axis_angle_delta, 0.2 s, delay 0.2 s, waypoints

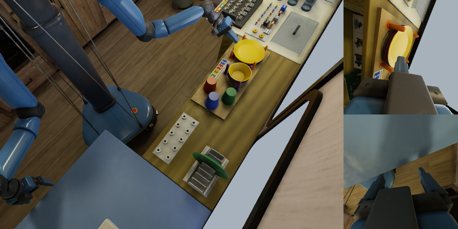R 399 -432 807, 0 0 -100, 0 -100 0, 94. L 397 725 855, 77 33 -55, 50 22 84, 0. Base. Camera 801 -15 1671, -33 23 -91, 64 77 -3

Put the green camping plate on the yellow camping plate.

right position: 0.0 0.0 0.0
left position: -2.1 -0.9 -1.3; rotation: 0.38 -0.92 0.00 4.1
base: 0.0 0.1 0.0
